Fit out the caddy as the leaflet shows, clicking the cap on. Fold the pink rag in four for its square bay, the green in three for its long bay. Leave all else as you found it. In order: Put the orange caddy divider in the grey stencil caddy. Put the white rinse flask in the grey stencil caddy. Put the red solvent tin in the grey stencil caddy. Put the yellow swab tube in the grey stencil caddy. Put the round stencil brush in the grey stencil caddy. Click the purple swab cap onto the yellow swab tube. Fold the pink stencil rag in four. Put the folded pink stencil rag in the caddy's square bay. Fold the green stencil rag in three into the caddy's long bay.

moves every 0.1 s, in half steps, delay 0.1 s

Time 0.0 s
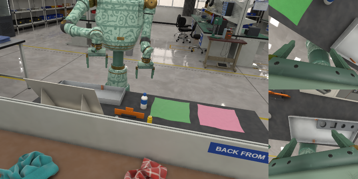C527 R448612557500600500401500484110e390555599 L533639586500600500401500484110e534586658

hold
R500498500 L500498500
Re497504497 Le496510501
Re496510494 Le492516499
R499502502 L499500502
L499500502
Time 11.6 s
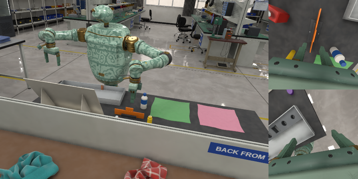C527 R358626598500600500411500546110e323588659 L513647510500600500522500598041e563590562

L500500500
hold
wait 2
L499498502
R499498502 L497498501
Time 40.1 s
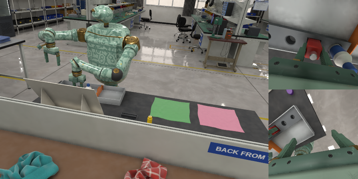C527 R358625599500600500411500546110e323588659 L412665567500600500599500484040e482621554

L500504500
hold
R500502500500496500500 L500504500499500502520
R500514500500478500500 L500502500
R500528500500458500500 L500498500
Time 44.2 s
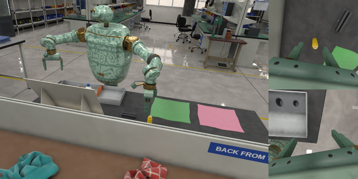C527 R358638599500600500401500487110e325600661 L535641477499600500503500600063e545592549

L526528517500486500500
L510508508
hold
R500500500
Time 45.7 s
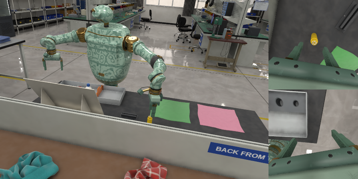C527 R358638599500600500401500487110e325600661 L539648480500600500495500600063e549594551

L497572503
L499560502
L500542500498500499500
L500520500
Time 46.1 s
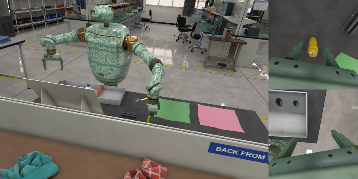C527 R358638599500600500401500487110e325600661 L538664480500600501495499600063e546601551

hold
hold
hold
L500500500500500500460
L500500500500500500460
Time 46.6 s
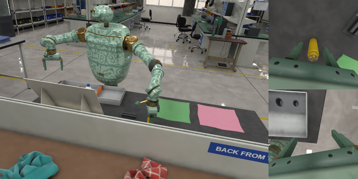C527 R358638599500600500401500487110e325600661 L538666480500600500495500600063e547601551

L500498500500500500460
L499498502500500500470
hold
hold
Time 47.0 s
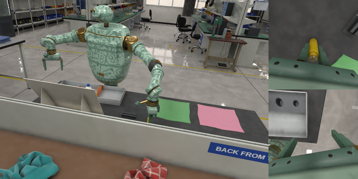C527 R358638599500600500401500487110e325600661 L538666480500600500495500600027e546601551

hold
L497474501
L492446506500502500500
L477424517500508500500
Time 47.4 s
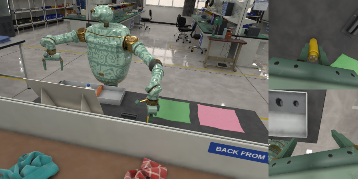C527 R358638599500600500401500487110e325601661 L537662480500600500495500600027e547601551

L463414527500512500500
L453410532502514501500
L445412536502516501500
L440414538502516501500
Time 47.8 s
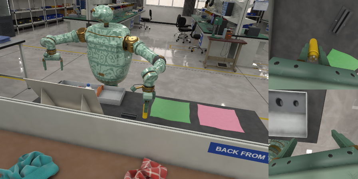C527 R358638599500600500401500487110e325600661 L527642486500600499506501600027e554593554

L439418540502516501500
L434424543502516501500
L429428545502516501500
L426432548502516501500
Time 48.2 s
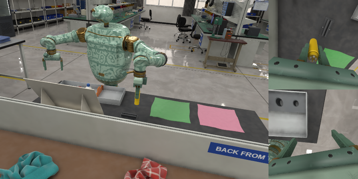C527 R358638599500600500401500487110e325600661 L513626495500600499517501599027e554588553

L423436549502514501500
L419442550502514501500
L416448551502516501500
L413454554503516499500
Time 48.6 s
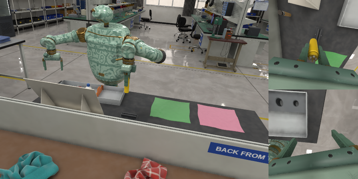C527 R358638599500600500401500487110e325600661 L499614504500600499526501597027e550583551

L412460556502516501500e460456480
L412466558502516501500
L409472559502514501500
L407478559502514501500
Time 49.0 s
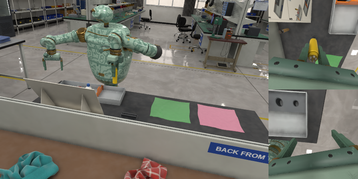C527 R358638599500600500401500487110e325601661 L480607516500600499537500593027e543576547

L408484557502516501500
L407492559502516501500
L409498559499516502500
L409504559499514502500
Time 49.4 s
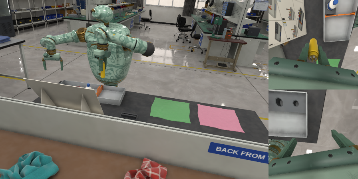C527 R358638599500600500401500487110e325600661 L460604528501600500547500588027e529571543

L408510557500514500500e418504486
L408516557500516500500
L411524556501516503500
L412530556501514503500
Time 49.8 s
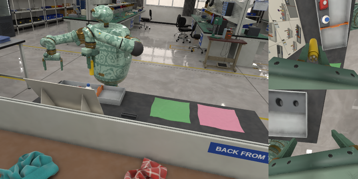C527 R358638599500600500401500487110e325601660 L440607540501600500557500582027e512570540

L415536555499514502500
L416542553499516502500e413538508
L419548550499516502500
L427550544499514502500
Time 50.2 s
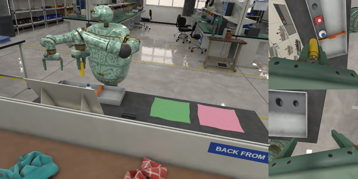C527 R358638599500600500401500487110e325601660 L422615552501600500566500575027e494575541

L437550540499512502500
L443550535499510502500
L446552532500510500500
L449554531500512500500
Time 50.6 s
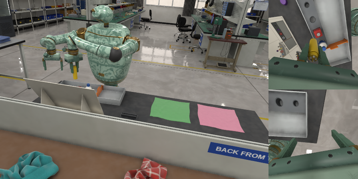C527 R358638599500600500401500487110e325601660 L407627561501600500573499568027e476585546

L454556528499512502500
L457558527499510502500e460556528
L459560526499510502500
L462558523499510502500
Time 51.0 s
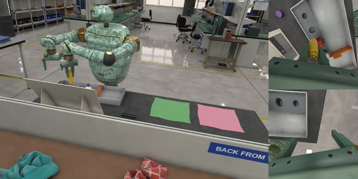C527 R358638599500600500401500487110e325601660 L398638567501600500578499563027e469593550

L468552518499510502500
L481532510
hold
hold
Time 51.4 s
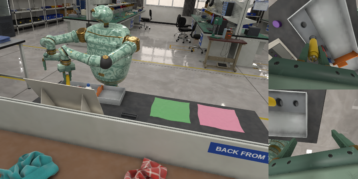C527 R358638599500600500401500487110e325601660 L393647570500600500581500559027e463601556

hold
hold
hold
L503500499
hold
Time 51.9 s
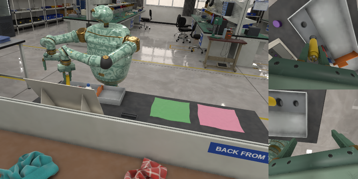C527 R358638599500600500401500487110e325601661 L393647570500600500581500559027e463601556

hold
hold
L500518500
L500536500
L500540500
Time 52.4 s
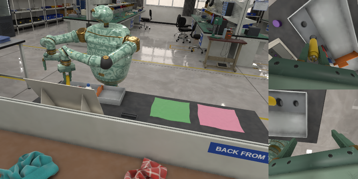C527 R358638599500600500401500487110e325601661 L393649570500600500581500559027e463602556

L500530500
L502526501
L500526500
L500532500
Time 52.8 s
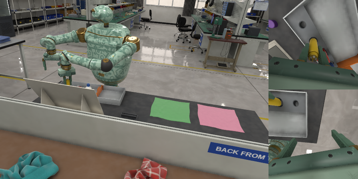C527 R358638599500600500401500487110e325601661 L393656569500600500581500559027e464607557

L500536500
L502534501
L502528501
L502516501
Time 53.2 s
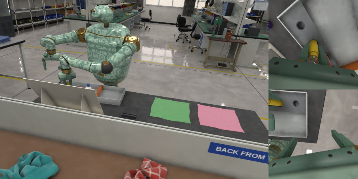C527 R358638599500600500401500487110e325601661 L393663569500600500581500559027e464612559

hold
hold
R500500500500466500500 L500502500500500500521
R500498500500432500500 L500500500
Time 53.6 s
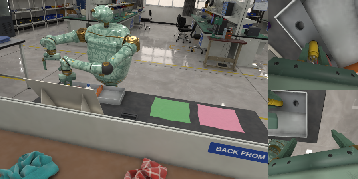C527 R358638599500600500401500487110e325601660 L393665569500600500581500559027e465613559

R502498501500418500500
R502498501500424500500e508522494 L501492503
R502500501500452500500 L501468503
L501442503
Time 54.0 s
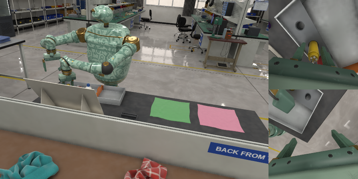C527 R358638599500600500422500438110e326604660 L393665570500600500581500559048e465612559

L506426508500496500500
L514422520502492501500
L535436540504482501500e517464474
L559454557506470502503
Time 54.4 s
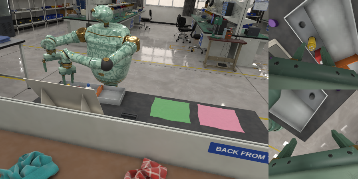C527 R358638599500600500426500432110e327605660 L395649572499600500578501562048e466602554

L580464551506464502500
L592466532506464502500
L600472505505462504500
L601476483505462504500e601480459
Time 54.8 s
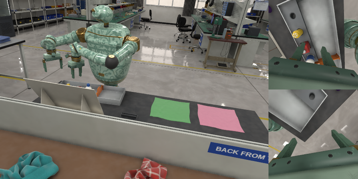C527 R358638599500600500426500432110e326605660 L412641581495600502560501580051e481595545

L598480462505462504500e611488467
L593484448505462504500e619490476
L588488437505462504500e621492487
L584490430503464503503e620494497
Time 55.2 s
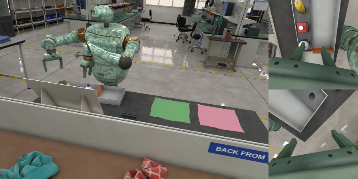C527 R358638599500600500426500432110e326605660 L430637574490599503538501592051e499593540

L580492424503464503500e614498506
L575494420502462505500
L568496414501462504500
L565496411500462506500
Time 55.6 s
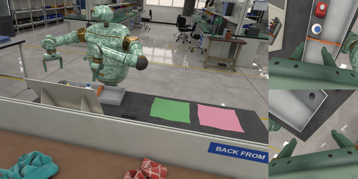C527 R358638599500600500426500432110e326605660 L447636558485599502512500599054e524593541

L561498409498462506500
L558502408498464506503
L553502404498464506500
L550502401498462506500
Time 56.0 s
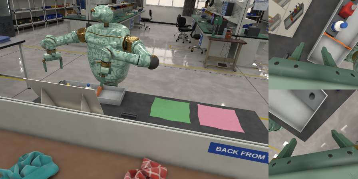C527 R358638599500600500426500432110e326605660 L460635538481598497484500599057e541592547

L546502399498462506500
L542504398496464505500
L536506396496464505500
L531508394496462505500
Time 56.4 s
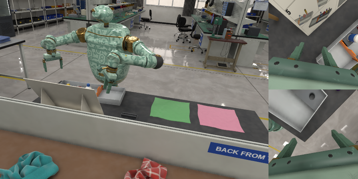C527 R358638599500600500426500432110e326605660 L471636514479597490455499589057e547593550

L525510392494462504500
L519510390494462506500
L512510392494464506500
L504514393494464504500
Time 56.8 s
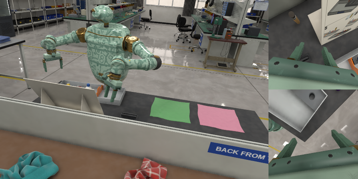C527 R358638599500600500426500432110e326605660 L476639493479596483434499576057e543594548

L492516396492464504500
L484514399492464504500
L480512412493468502500
L478512431493476502500
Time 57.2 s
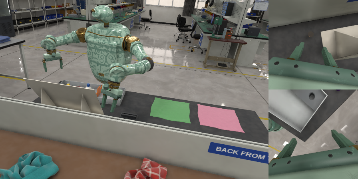C527 R358638599500600500426500432110e326605660 L476642471482595475417499556057e529596543

L482506462494486500500
L491500488
hold
hold
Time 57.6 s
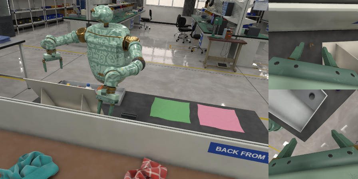C527 R358638599500600500426500432110e326605660 L473644461485594470411500546057e518595540

hold
hold
hold
L497498501
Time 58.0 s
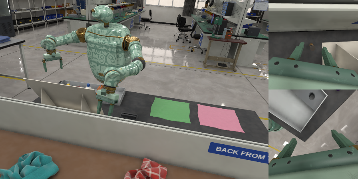C527 R358638599500600500426500432110e326605660 L473644461485594469411500546057e518595540

hold
hold
hold
L502528501
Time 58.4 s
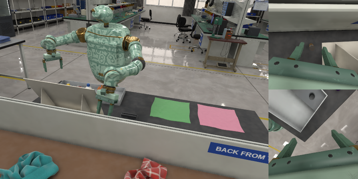C527 R358638599500600500426500432110e326605660 L472644461485594469411500546057e517595540

L504558501
L503576503
L501576503
L502562501
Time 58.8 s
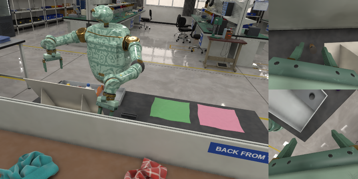C527 R358638599500600500426500432110e326605660 L473656461485594470411500546057e517600541

L500542500
L500522500
hold
hold
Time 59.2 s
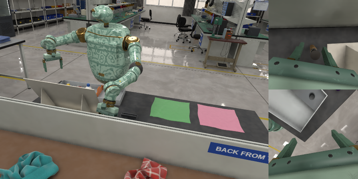C527 R358638599500600500426500432110e326605660 L473665461485594470411500546057e514604542

L499498502500500500460
L499498502500500500460
L499498502500500500460
L502498501500500500481
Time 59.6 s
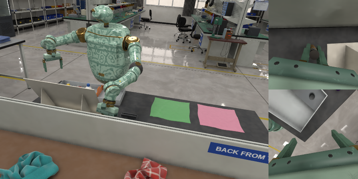C527 R358638599500600500426500432110e326605660 L473664461485594470411500546019e514604542

hold
hold
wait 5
R486478510 L504474508
R468456518 L507450517500504500500
